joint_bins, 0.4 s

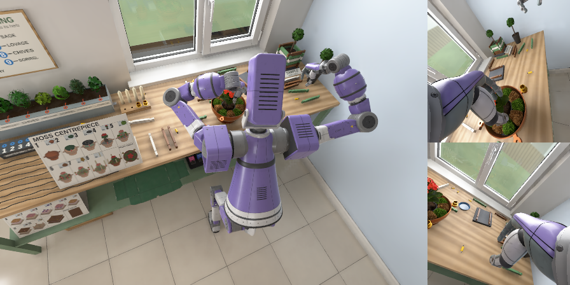R joints 41 100 24 112 102 -83 18, 423 -371 1156, 1 0 -100, 99 14 1, 22, tips 15 21 124, 15 73 125, 6 43 74, -10 40 66. L joints 118 31 -55 131 77 -98 58, 397 6 1081, 0 -1 -100, -81 59 -1, 41, tips 15 -19 125, 24 -74 126, 6 -75 125, -10 -40 66. Torso joints 375. Base. Camera -399 343 1947, 51 -16 -84, -16 -98 9

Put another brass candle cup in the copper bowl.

128 128 128 128 128 128 128 58 128 128 128 128 128 128 128 128 128 128 128 128 132 179 137 138 137 117 142 109 128 128 128 128 128 128 128 128 128 128 128 128 128 128 128 128
